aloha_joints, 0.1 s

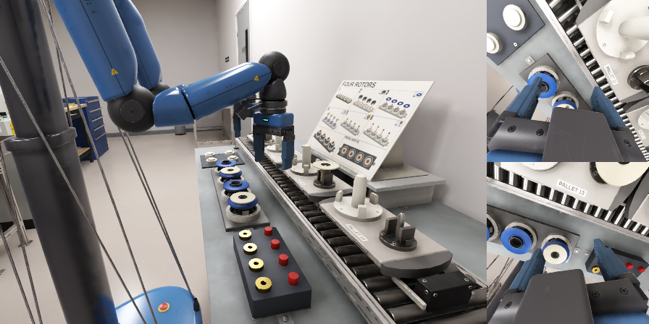R joints -7 8 102 0 -110 -23, 473 -165 116, 0 0 -100, 51 -86 0, 84. L joints -5 8 100 0 -108 51, 481 178 110, 0 0 -100, 71 -70 0, 84. Torso joints 845. Base. Camera 282 -776 322, 17 93 -31, 98 -19 -3
[-0.094, 0.146, 1.745, 0.002, -1.892, 0.886, 0.89, -0.127, 0.131, 1.783, 0.001, -1.915, -0.408, 0.89, 0.845, 0.000, 0.000, 0.000]

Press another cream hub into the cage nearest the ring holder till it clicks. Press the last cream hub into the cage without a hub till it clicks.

[-0.003, 0.234, 1.679, -0.004, -1.914, 0.794, 0.89, -0.107, 0.234, 1.706, 0.000, -1.940, -0.428, 0.89, 0.845, 0.000, 0.000, 0.000]
